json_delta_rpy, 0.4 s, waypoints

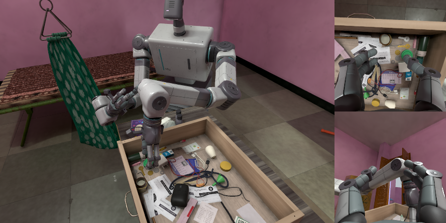R 678 17 308, 0 69 72, 99 -12 11, 60, tips 0 -39 145, 12 38 146, -12 38 146. L 813 142 131, 20 -10 -98, -69 -72 -7, 57, tips 0 38 145, 12 -37 146, -12 -37 146. Camera 1211 411 673, -74 -34 -58, -41 91 -3

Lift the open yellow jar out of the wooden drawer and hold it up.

{"right": {"position": {"x": 0.0, "y": -0.2, "z": -1.0}, "thumb": {"thumb_x": 0.0, "thumb_y": -0.2, "thumb_z": -0.2}, "index": {"index_x": 0.0, "index_y": 0.4, "index_z": 0.0}, "middle": {"middle_x": 0.0, "middle_y": 0.4, "middle_z": 0.0}}, "left": {"position": {"x": 42.3, "y": -9.7, "z": -83.7}, "rotation": {"roll": 0.0, "pitch": -0.1, "yaw": 0.0}, "thumb": {"thumb_x": 0.0, "thumb_y": -1.0, "thumb_z": 0.0}, "index": {"index_x": 0.0, "index_y": 0.1, "index_z": 0.1}, "middle": {"middle_x": 0.0, "middle_y": 0.1, "middle_z": 0.1}}}
